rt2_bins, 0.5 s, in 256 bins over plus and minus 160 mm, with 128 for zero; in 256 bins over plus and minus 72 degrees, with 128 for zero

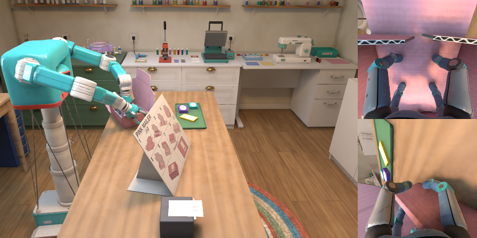R 525 -130 43, 67 31 -68, -73 47 -50, 34, tips 0 -23 123, 23 0 123, 0 24 124, -26 0 124. L 422 9 15, 0 -1 -100, 34 94 -1, 79, tips 0 46 123, 46 0 123, 0 -46 123, -46 0 123. Base. Camera 565 -1668 773, 10 90 -43, 99 -10 1

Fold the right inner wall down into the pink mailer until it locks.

0 129 125 116 128 128 128 218 128 128 128 128 128 128 128 128 127 130 128 127 128 128 128 128 128 128 92 128 128 128 128 128 128 128 128 127 128 128 128 128 128 128
